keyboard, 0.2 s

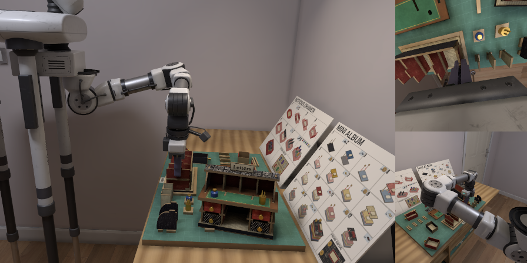R -49 407 898, 0 99 11, -1 11 -99, 3. Base. Camera 506, 1 29 96, 100 -3 0

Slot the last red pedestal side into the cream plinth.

> f1 w4 k2 x3
